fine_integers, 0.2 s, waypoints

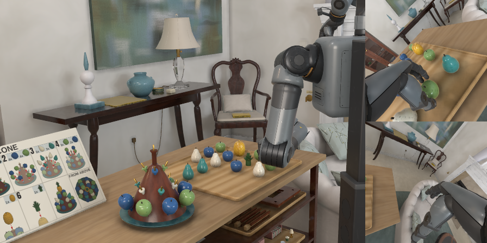R 544 -65 505, 0 0 -100, 100 0 0, 96, tips 17 -13 122, 29 106 123, 6 107 125, -18 107 121. L 430 206 47, 0 0 -100, -87 -49 0, 54, tips 16 -10 124, 27 -81 125, 6 -81 125, -13 -40 67. Base. Camera -1316 632 645, 97 -3 -23, -4 -100 -4
54407,-6459,50526,-22205,-22213,8,9600,1684,-1271,12193,2906,10596,12350,560,10699,12461,-1797,10679,12108,43046,20557,4702,-27092,15904,11,5415,1649,-1039,12373,2663,-8065,12458,560,-8142,12472,-1310,-4014,6651,0,0,0

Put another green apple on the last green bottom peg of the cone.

54420,-6472,50523,-22204,-22214,6,9600,1682,-1266,12195,2905,10593,12350,560,10697,12462,-1797,10676,12109,43026,20463,3609,-27093,15894,-17,4590,1649,-1439,12372,2663,-7565,12458,560,-7642,12472,-1328,-3982,6584,-31,1,3
